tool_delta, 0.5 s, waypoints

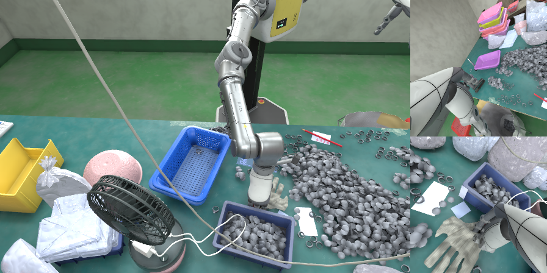R 168 789 442, 11 94 32, -29 33 -90, 0, tips 19 49 131, 27 62 135, 6 60 135, -11 56 131. L 636 437 851, 0 100 0, -65 0 76, 104, tips 9 10 133, 25 -112 135, 6 -113 135, -11 -113 131. Camera 1559, -2 73 68, 100 3 0

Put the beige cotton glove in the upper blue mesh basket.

R500497508505499500500t504531483i495477489m499487494r500499500 L501500500
